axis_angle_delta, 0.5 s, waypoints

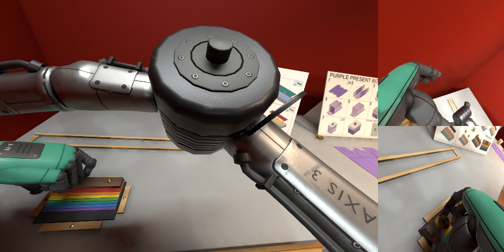R 469 128 25, 0 0 -100, 19 -98 0, 12, tips 15 28 106, 18 65 108, 7 45 63, -10 43 56, -22 42 50. L 238 329 386, 80 -49 -36, -48 -87 10, 96, tips 15 12 123, 21 -106 124, 4 -106 125, -13 -107 122, -28 -104 102. Base. Head -20 14. Camera 257 -32 308, 75 -33 -57, -32 -94 13

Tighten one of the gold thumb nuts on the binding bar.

right position: 0.0 -0.2 0.0; rotation: -0.01 0.00 1.00 11.0; gripper: 1.6; thumb: 0.1 -0.2 0.0; index: -0.1 0.4 0.0; middle: 0.0 -0.2 0.7; ring: 0.1 -0.3 0.5; little: 0.0 -0.2 0.5
left position: 0.0 0.0 0.0
base: 0.0 0.0 0.0
head: 0.2 0.0
